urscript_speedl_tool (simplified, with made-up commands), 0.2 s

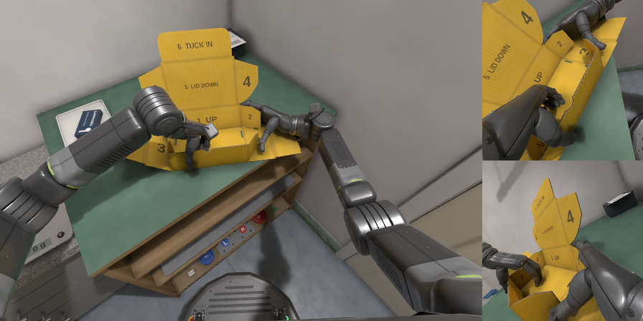R 7 487 459, -88 26 -40, -46 -19 87, 96, tips 15 -36 106, 20 130 107, 4 130 108, -13 131 104, -31 125 83. L -124 501 372, -8 98 -19, -35 -21 -91, 62, tips 15 -7 124, 21 -83 125, 4 -85 125, -13 -86 122, -27 -85 110. Base. Head -2 52. Camera 1365, -1 82 58, 100 1 0

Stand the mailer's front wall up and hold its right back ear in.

right: speedl(in_tool([0.013, -0.046, 0.017, -0.10, 0.08, 0.13]), a=5)
right: rq_move(0)
right: set_thumb([0.000, 0.000, 0.000])
right: set_index([0.000, 0.000, 0.000])
right: set_middle([0.000, 0.000, 0.000])
right: set_ring([0.000, 0.000, 0.000])
right: set_little([0.000, 0.000, 0.000])
left: speedl(in_tool([0.000, 0.000, 0.000, 0.00, 0.00, 0.00]), a=5)
left: rq_move(101)
left: set_thumb([0.000, 0.000, 0.000])
left: set_index([0.001, -0.007, -0.001])
left: set_middle([0.000, 0.000, 0.000])
left: set_ring([0.000, 0.000, 0.000])
left: set_little([0.000, 0.000, 0.000])
set_base([0.000, 0.000, 0.00])
set_head([0.00, 0.00])
